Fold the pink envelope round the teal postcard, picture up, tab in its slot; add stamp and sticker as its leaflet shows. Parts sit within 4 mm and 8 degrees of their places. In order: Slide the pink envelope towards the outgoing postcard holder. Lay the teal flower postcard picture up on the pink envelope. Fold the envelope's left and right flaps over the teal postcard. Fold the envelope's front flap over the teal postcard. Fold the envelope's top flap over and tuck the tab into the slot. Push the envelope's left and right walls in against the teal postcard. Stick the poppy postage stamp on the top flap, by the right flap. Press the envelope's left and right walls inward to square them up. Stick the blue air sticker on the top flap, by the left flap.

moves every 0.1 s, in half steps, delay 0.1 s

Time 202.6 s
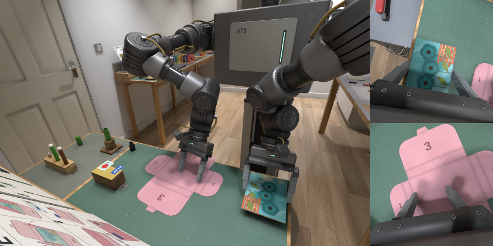C528 R494616373472590468424500565070e464517400 L547610344480590462411500546105e566507325

hold
hold
R500494498 L500490500
R498480500500500498460 L500480500500502500500
R493456503500498500460 L498470500498514500500
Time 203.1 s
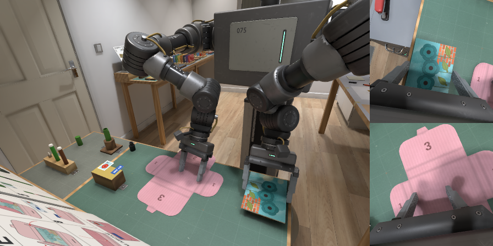C528 R494616373472590468424500565070e465517400 L547610344480591463411500546104e566507324

R486440510500494500460e486434512 L495466503498530500500
R470442521500492500500e469432527 L488466508500538500500
R450456534500492500460 L482472511500540500500
R427474549500492500460 L466482519502540500500
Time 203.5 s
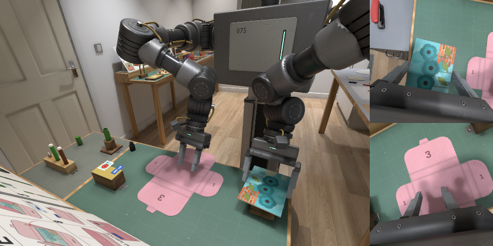C528 R492606374474590467422500563040e461506402 L546603345475591466420500560104e571501322

R409486560500492500500 L451488526500540500500
R402490567502494500500 L438494534500540500500
R404492567500494500500 L430498541500540500500
R411492562500492500500e417502646 L424500544502538500500e485514508
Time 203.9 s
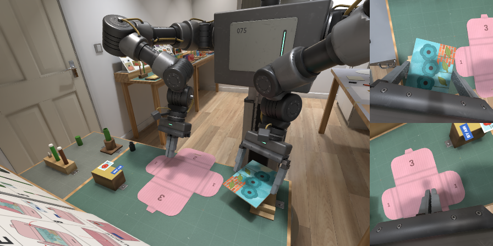C528 R475602385475591466419500559000e443503421 L538601349467591474439501580104e574501319

R415492559500492500500e430504651 L417500547502538502500e475514514
R420492554500492500500e447504645 L411498550500540502500e470510519
R429494549500494500500 L406500553500540500500
R454496531500496500500 L404500553500540500500
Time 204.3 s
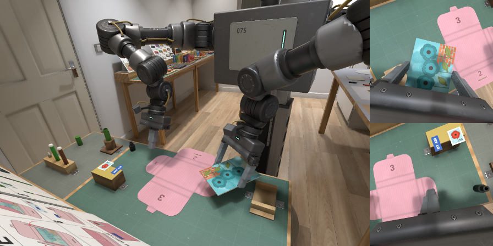C528 R458600397477591465416500554000e429504450 L521601358461591484463500593104e570504322

L404498553502540500500
L411498550502540502500
L417500547502540502500e462506532
L421502546500540502500e464508533
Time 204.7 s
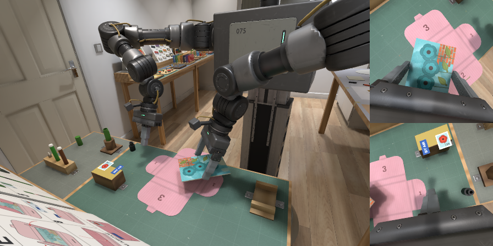C528 R452600401478591464415500553000e426505461 L502601369459591496490500599104e562507328

L428504543500540500500e466512531
L448514534500538500500e478520521
L468526521500538502500e486524512
L486538512500540502500e495526503
